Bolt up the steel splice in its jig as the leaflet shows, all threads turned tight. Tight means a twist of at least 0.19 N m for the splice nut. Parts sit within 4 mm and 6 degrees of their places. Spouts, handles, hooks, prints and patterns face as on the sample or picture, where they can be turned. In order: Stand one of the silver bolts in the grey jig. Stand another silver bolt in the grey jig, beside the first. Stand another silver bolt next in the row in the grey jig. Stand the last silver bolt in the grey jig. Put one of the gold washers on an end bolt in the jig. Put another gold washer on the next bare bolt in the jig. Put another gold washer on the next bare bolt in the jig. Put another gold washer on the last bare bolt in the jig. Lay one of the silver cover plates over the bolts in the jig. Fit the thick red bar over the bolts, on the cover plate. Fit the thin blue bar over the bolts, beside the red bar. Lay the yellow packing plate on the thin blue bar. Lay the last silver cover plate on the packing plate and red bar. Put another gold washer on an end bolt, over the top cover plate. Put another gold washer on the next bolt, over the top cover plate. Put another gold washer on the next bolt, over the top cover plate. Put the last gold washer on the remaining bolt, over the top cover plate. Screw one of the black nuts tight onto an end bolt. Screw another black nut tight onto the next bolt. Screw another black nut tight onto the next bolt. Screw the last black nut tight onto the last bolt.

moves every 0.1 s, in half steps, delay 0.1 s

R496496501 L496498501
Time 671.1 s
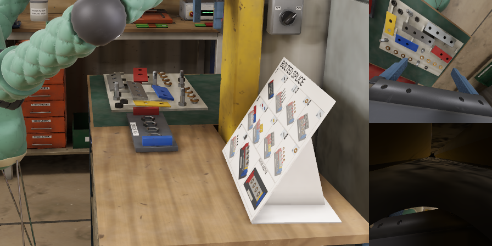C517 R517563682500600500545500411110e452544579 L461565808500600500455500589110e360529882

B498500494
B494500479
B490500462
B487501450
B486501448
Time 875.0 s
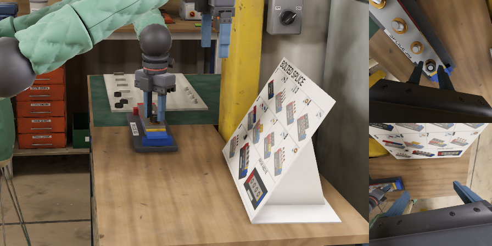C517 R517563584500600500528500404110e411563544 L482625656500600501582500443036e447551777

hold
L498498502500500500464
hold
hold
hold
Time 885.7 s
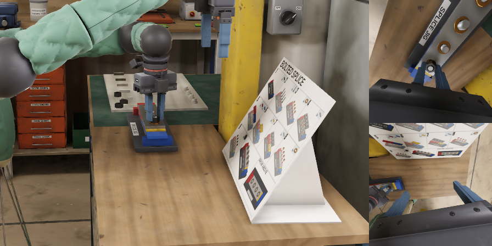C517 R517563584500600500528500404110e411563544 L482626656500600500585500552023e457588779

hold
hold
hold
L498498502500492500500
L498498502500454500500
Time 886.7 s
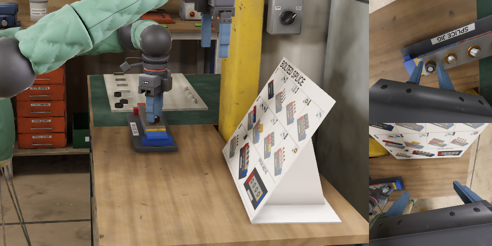C517 R517563584500600500528500404110e411563544 L482626656500600500530500595036e457586779

L498496502500388500500
L496496502500388500500
L496496500500392500500
L498496500500392500500
L498496500500388498500
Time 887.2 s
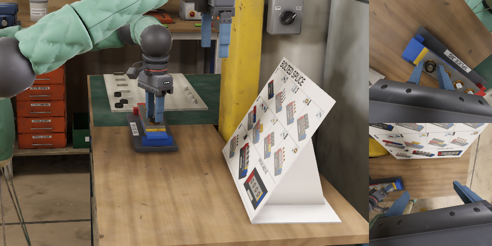C517 R517563584500600500528500404110e411563544 L482626656499600500436500577036e456581780

L498496502500388498500
L496498502500388500500
L498498502498388500500
L498496502500388500500
L498496502500390500500
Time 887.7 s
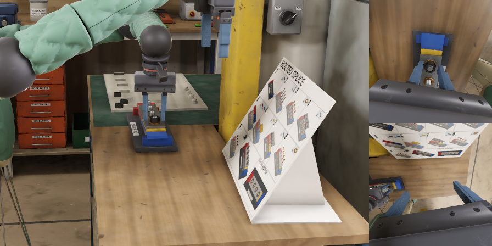C517 R517563584500600500528500404110e411563544 L482626656500600499401500487036e455575780

L496496500500390500500
L498496502500388498500
L498496502500390498500
L498496502500388500500
L496496502500388500500
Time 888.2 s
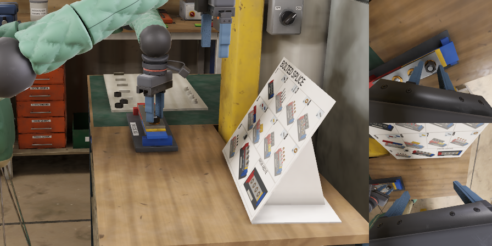C517 R517563584500600500528500404110e411563544 L482626656501600500458500409036e453567780

L496498502500390500500
L498498500500392500500
L498496500500390500500
L496496502500390500500
L496496502500398498500
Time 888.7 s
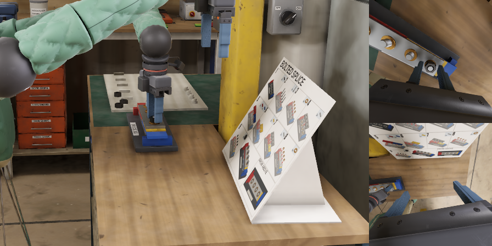C517 R517563584500600500528500404110e411563544 L482626656500600500555500417036e450558778

L498496502500432500500
hold
hold
L498498502500500500464
hold
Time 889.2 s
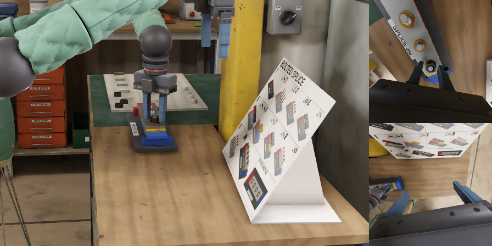C517 R517563584500600500528500404110e412563544 L482626656500600501588500453036e448553777

L496496500
hold
hold
hold
L496496500498508498500
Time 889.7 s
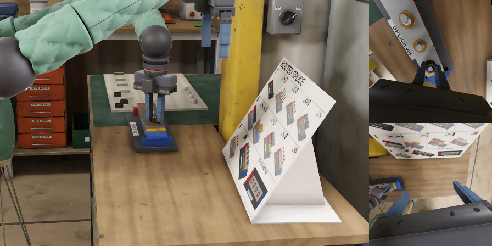C517 R517563585500600500528500404110e411563544 L482626656500600501588501453023e448553777

L496496500498544500500
L496496500500584500500
L496496500500604500500
L496496500498608500500
L496496500498610500500
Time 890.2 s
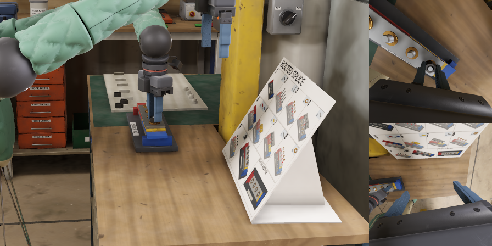C517 R517563584500600500528500404110e411563544 L482626656501600501546501411023e450558778

L496496500498610500500
L496496500498612502500
L496496500500610502500
L496496500500610500500
L496496500498610500500
